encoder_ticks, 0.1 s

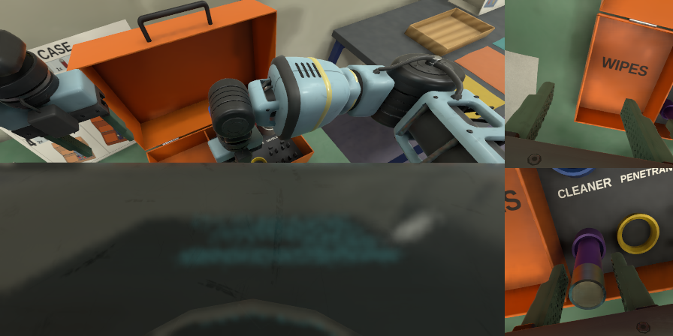R joints 97 8 -91 111 79 -90 75, 328 38 99, 1 1 -100, 47 -88 -1, 46. L joints 127 71 -93 138 -73 96 -85, 306 286 242, -1 0 -100, 46 -89 -1, 69. Torso joints 475. Base. Head 0 66. Camera 126 0 522, 41 0 -91, 0 -100 0
3153,2144,1010,3314,2946,1019,2898,46,3492,2857,993,3620,1213,3142,1083,69,475,0,0,2048,2049,2800

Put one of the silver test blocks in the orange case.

3159,2146,1017,3318,2954,1014,2899,46,3492,2856,993,3620,1213,3142,1083,69,475,0,0,2048,2051,2798
